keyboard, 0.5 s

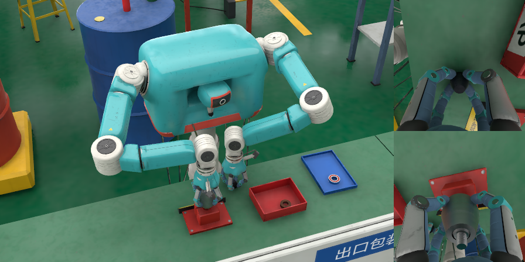R -8 1196 1091, 0 100 -1, -76 1 64, 51, tips 0 -30 122, 32 0 122, 0 35 122, -32 0 123. L 89 1289 1244, 0 100 0, 94 0 -34, 23, tips 0 17 123, 17 0 123, 0 -19 123, -20 0 122. Base. Camera 1304, -2 64 77, 100 4 0

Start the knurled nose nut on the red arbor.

R> r22 s1 e1 z8 thumb 0 -37 18 index 49 0 29 middle 0 51 30 ring -50 0 31 L> a1 r8 s1 x15
